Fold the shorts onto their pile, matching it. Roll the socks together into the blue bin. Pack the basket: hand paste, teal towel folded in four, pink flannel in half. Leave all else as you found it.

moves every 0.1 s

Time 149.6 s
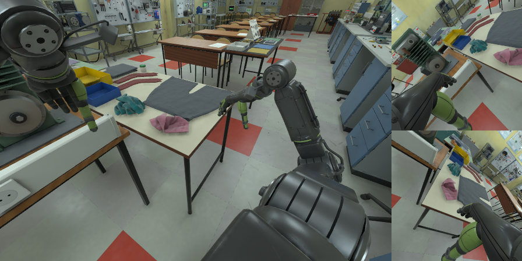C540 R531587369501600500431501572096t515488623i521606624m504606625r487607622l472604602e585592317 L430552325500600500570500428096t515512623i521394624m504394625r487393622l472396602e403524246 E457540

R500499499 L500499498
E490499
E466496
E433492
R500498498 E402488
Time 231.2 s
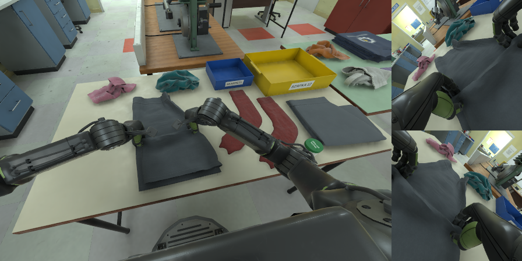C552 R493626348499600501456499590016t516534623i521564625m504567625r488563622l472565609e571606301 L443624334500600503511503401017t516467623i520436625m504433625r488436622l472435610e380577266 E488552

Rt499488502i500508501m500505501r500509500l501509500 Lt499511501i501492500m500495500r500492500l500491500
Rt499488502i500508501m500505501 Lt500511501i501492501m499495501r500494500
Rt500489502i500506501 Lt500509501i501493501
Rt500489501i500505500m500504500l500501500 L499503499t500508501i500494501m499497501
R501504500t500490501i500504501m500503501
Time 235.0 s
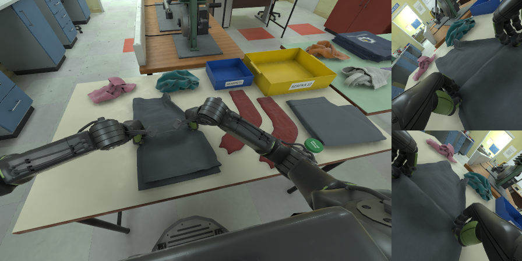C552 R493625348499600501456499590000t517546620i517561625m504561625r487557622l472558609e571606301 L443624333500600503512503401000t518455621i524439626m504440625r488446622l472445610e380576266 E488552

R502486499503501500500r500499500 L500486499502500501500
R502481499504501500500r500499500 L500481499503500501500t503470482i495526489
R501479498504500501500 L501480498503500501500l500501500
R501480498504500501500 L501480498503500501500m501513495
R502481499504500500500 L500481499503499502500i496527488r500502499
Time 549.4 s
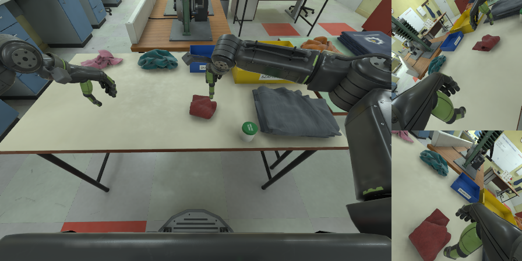C554 R511600375500600500495500600080t515499624i521594625m503595625r487595622l473593608e580547311 L418590349500600500448500415040t515480624i521426625m504426625r487425622l473423609e369556264 E500554

R501498499 B503500501
B512501506
B525503512
R500502502499500500500 B537504518
B545505521
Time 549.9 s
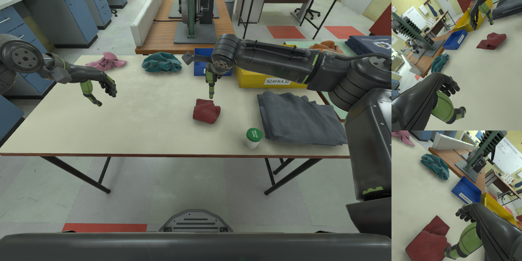C554 R511600376500600500495500600080t515499624i521594625m503595625r487595622l473593608e579547313 L418590350500600500448500415040t515480624i521426625m504426625r487425622l473423609e369557266 E500554

B549506523
R501499500 B549506523
B544505521
B537504518
B527503513
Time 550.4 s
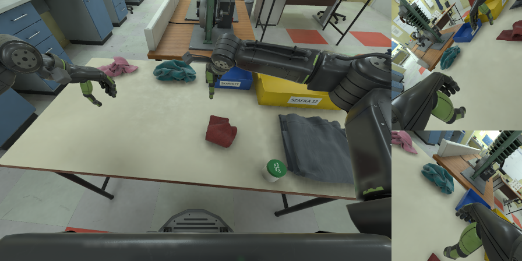C554 R511600374500600499495501600080t515499624i521594625m503595625r487595622l473593608e580547310 L418590348500600499448500415040t515480624i521426625m504426625r487425622l473423609e369556263 E500554

B514501507
hold
hold
hold
hold
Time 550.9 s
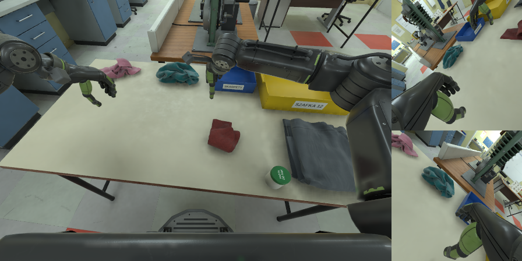C554 R511599375500600500495500600080t515499624i521594625m503595625r487595622l473593608e580547312 L418589349500600500448500415040t515480624i521426625m504426625r487425622l473423609e369556264 E500554

hold
hold
hold
hold
hold
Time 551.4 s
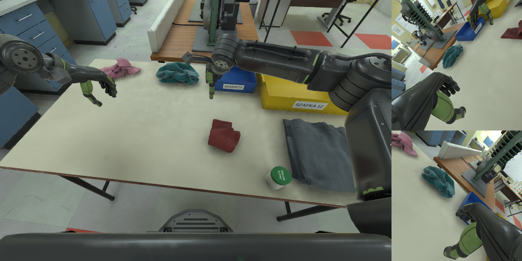C554 R511600375500600500495500600080t515499624i521594625m503595625r487595622l473593608e579547311 L418590349500600500448500415040t515480624i521426625m504426625r487425622l473423609e369556264 E500554

R501499497t500502500i500498500m501499500r500499500l499499500
R502500488502502500500t500513500i500487500m501488500r500488500l499487502
R504500476505504500500m500488500
R505500469506504500500t500512500i500488500m500488500r500488500l500496500
R505500466506504500500t500502500i500499500m500499500l500499499
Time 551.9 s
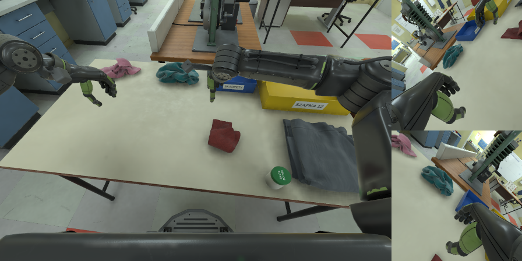C554 R512600366500600506499494600055t515511624i521581625m504583625r487583622l472581610e584547309 L418590349500600500448500415040t515480624i521426625m504426625r487425622l473423609e369556264 E500554

R505501465506505499500t500507500i500496500m500498500r500496500
R506503464507506499500t501500500i500499500e506501497
R506504464507506499500t500507500i500495500m500496500l500499500e504500498
R506504463507506500500t500501500i500499500e501504499
R506506460507506499500t500506500i500497500e498508502
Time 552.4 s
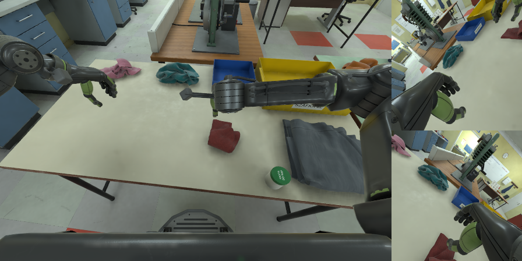C554 R515602348502598519510481598046t515517624i521577625m504580625r487579622l472581609e588549308 L418590349500600500448500415040t515480624i521426625m504426625r487425622l473423609e369556264 E500554

R506507458507507498500t500498500i500501500m500499500e492508504
R506509457507508498500e486511507
R507513457507508498500e479511509
R505514464507508498500e473503512
R503517473506507498500e463490514
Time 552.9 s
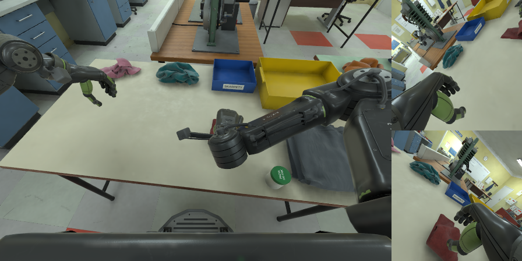C554 R518607327507594532522467592048t515515624i521578625m504579625r487579622l472581609e579553311 L418590349500600500448500415040t515480624i521426625m504426625r487425622l473423609e369556265 E500554

R502520485504505498500e466490511
R502523494502503499500e480502505
R502527498e491514502
R501527500e494516501
R501517499
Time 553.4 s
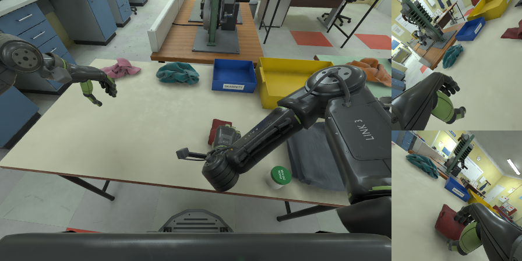C554 R519621323510593536526463589048t515515624i521578625m504579625r487579622l472581609e569555314 L418590349500600500448500415040t515480624i521426625m504426625r487425622l473423609e369556265 E500554

R500505499
hold
hold
hold
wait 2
R501500499
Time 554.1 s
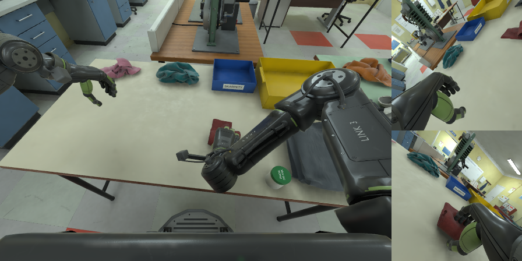C554 R519622323510593536526463589048t515515624i521578625m504579625r487579622l472581609e569556314 L418590349500600500448500415040t515480624i521426625m504426625r487425622l473423609e369556265 E500554

R501501499
R501502499
R501502500
R501502500
R501499499
hold
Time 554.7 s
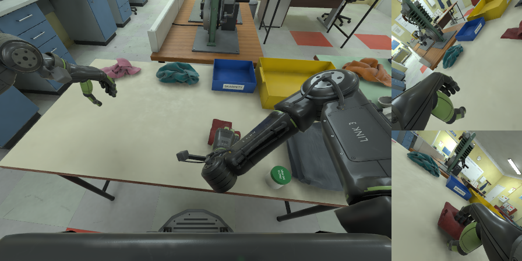C554 R519623323510593535526463589048t515516624i521578625m504579625r487579622l472581609e569557314 L418590349500600500448500415040t515480624i521426625m504426625r487425622l473423609e369556265 E500554

hold
hold
hold
Ri499500500
hold
hold
Ri500499500
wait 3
R501500500501500500500t500502500i500499500m500499500r500494500l500494500
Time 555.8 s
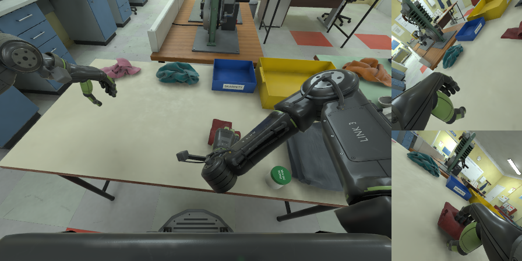C554 R519623323511593536526463589048t515515624i521578625m504579625r487579622l472581609e569557314 L418590349500600500448500415040t515480624i521426625m504426625r487425622l473423609e369556265 E500554

R502500501502500499500t500506500i500497500m500498500
R502500502502499499500t500502500i500499500m500499500
R501500502t500506499i500496499m500498499r500497500l500497500
R501500501501499500500t501510498i500494499m500496499r500497500l500497500
R502500501502499500500t500503500i500496500m500495500r500498500l500499500
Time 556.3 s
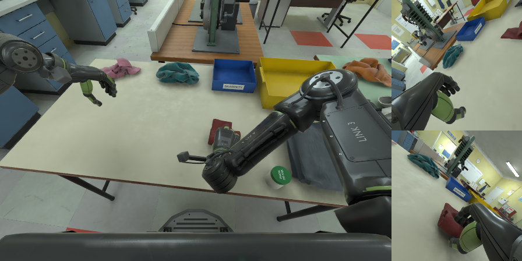C554 R519623324511592539524460588034t516524623i521573625m504575625r487572622l472573609e568556314 L418590349500600500448500415040t515480624i521426625m504426625r487425622l473423609e369556265 E500554

R502500501502499500500i500497501
R501500502502499500500t499499501i500497501m500496501r500498500l500498500
R501500502502499499500i501500500m499500500r500497500l500497500
R501500501502499499500t500507499i500497499m500498499r500496500l500496500
R502500501502499500500t501513498i500494499m500496499r500496500l500496500
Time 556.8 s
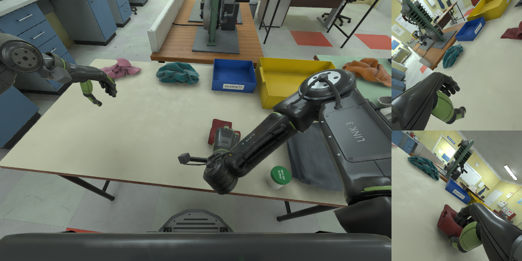C554 R520623326511590542522456587030t515526624i521570625m504571625r487568622l472570609e568556314 L418590349500600500448500415040t515480624i521426625m504426625r487425622l473423609e369556265 E500554

R502500501503499500500t501514497i500493499
R501500501503499499500t501511497i500494499
R501501501503499499500t501508498i500494499m500496500r500497500l500497500
hold
Ri500494499r500497500l500497500
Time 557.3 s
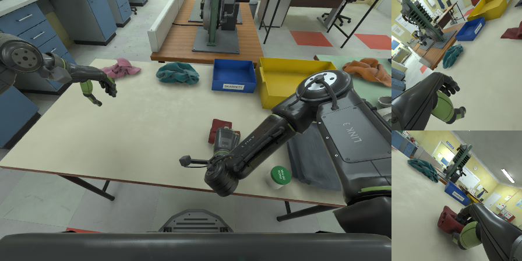C554 R520624327511588546521452586014t516536622i521566625m504567625r487564622l472565609e567557314 L418590349500600500448500415040t515480624i521426625m504426625r487425622l473423609e369556265 E500554

Rt500506499i500494499m500497499r500497500l500498500
Ri500494499m500496499l500498500
Rt500507498i500493498r500497500l500498500
Rm500496499
Rl500498500
Rr500498499
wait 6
R502495501494499501500
R502491503488499503500
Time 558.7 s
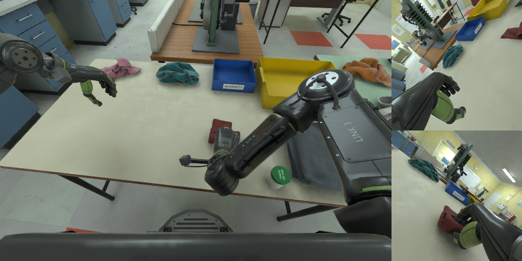C554 R520623327511590543520455587013t516536622i521564625m504565625r487562622l472562609e569556314 L418590349500600500448500415040t515480624i521426625m504426625r487425622l473423609e369556265 E500554

R503489504485498504500e525475494 Le500501500
R503489505485497504500t501508498
R502488506484497504500i499494499
R502488507482498504500
R502490508482497504500i499493499m500497500r500498500
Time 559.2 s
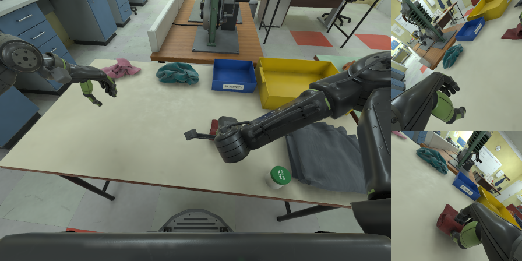C554 R520618329503599514519485597012t516536623i521564625m504564624r487561622l472562609e583544309 L418590349500600500448500415040t515480624i521426625m504426625r487425622l473423609e369557265 E500554

R502491509482496503500t500509497l500499500
R502492510482496503500i500493498r500498500e513486491
R502492511482496503500t501510497i500493498m500497499r501497500l500498500
R502493512483496503500
R501495512483496503500
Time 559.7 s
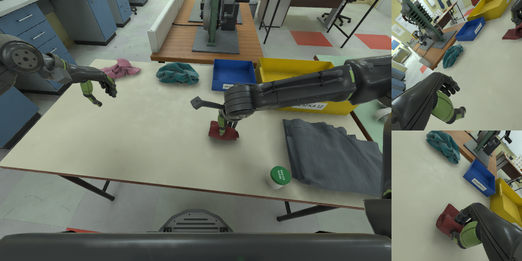C554 R521615334498598481512519597012t516536623i521563625m504563625r488559622l472560609e591538305 L418590349500600500448500415040t515480624i521426625m504426625r487425622l473423609e369557264 E500554

R501496512485497502500i500493498m501497499
R501497511487497502500
R501498506492498501500
Rt500511496
hold
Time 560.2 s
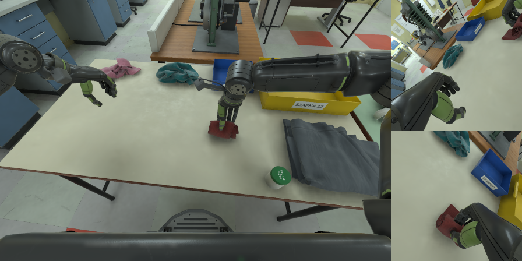C554 R521613338497592462507538592011t516536623i521562625m504562625r488559622l472560609e590539305 L418590349500600500448500415040t515480624i521426625m504426625r487425622l473423609e369557264 E500554

hold
hold
hold
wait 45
R501500505494500501500
R501501511487499502500
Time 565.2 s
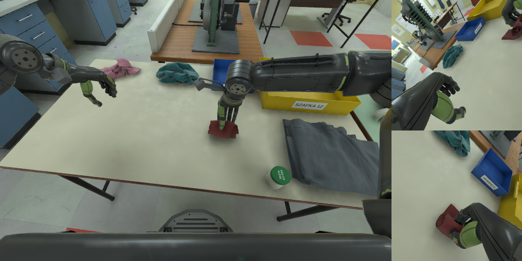C554 R521614339497591459507541591011t516536623i521562625m504562625r488559622l472560609e589539306 L418590349500600500448500415040t515480624i521426625m504426625r487425622l473423609e369557264 E500554

R501503515483499502500
R502504515482499502500
R501505514485499502500
R501507512490499501500
R501509510493500501500
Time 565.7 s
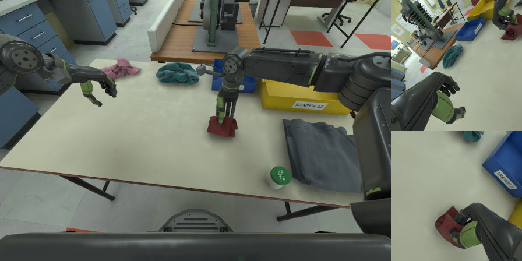C554 R521616345496576435504565576011t516536623i521562625m504562625r488559622l472560609e581546310 L418590349500600500448500415040t515480624i521426625m504426625r487425622l473423609e369557264 E500554

R502509507494500501500
R502506504
R501501501499500500500
hold
hold
